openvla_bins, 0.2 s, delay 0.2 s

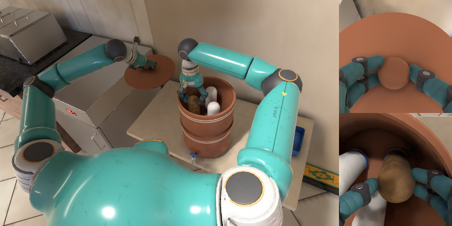R 97 -55 839, 15 65 75, -87 -27 41, 39, tips 0 -29 145, 12 26 146, -12 28 146. L -95 -211 897, 36 -1 93, 91 21 -35, 27, tips 0 22 145, 12 -22 146, -12 -22 146. Base. Camera 932, -14 -65 -75

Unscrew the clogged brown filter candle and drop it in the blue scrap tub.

129 128 128 115 74 66 50 128 128 128 128 128 128 128 128 128 128 128 128 128 128 128 25 128 128 128 128 128 128 128 128 128 128 128 128
